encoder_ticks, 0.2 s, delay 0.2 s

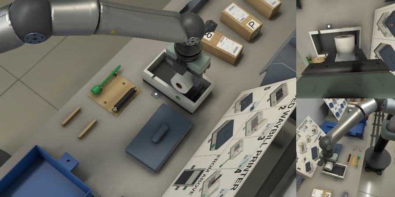R joints 45 57 7 57 -6 59 -39, 570 -470 100, 10 -6 -99, 0 -100 6, 55. Torso joints 471. Base. Camera -92 -783 1245, 41 27 -87, 62 -78 5
2565,2699,2133,2700,1983,2722,1601,55,471,0,0,2048

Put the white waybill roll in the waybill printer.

2561,2723,2132,2654,1983,2740,1600,45,471,0,0,2048
